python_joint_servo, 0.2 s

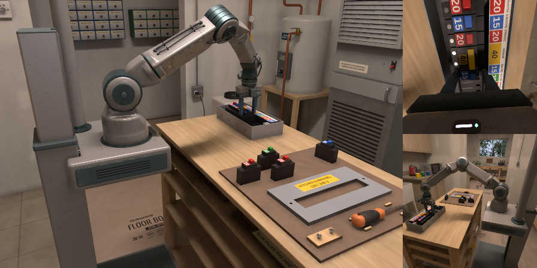R joints 7 56 39 80 -39 57 -48, 644 173 79, 1 1 -100, 100 -2 1, 56. Torso joints 529. Base. Camera -120 -970 521, 39 84 -38, 91 -42 0
arm.servo_j([0.118, 0.983, 0.688, 1.398, -0.679, 0.993, -0.834])
arm.gripper.move(0.056)
torso.move(0.529)
base.move(0.000, 0.000, 0.000)

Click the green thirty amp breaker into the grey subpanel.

arm.servo_j([0.143, 0.943, 0.716, 1.412, -0.667, 1.026, -0.842])
